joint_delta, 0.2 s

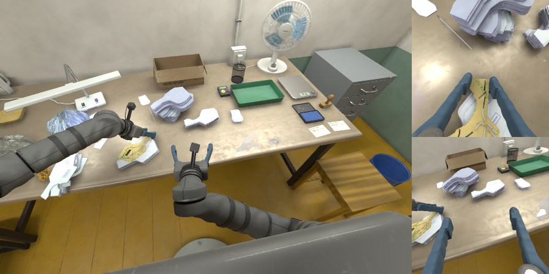R joints 10 11 -61 125 -7 -112 -86, 457 -29 133, 88 -11 -45, -12 -99 0, 124. L joints 59 40 -81 84 75 -49 -156, 663 164 25, 45 -35 -82, -60 -80 0, 37. Camera 94 -14 670, 60 -11 -79, -18 -98 0

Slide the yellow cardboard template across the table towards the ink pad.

L505503501507503493505494
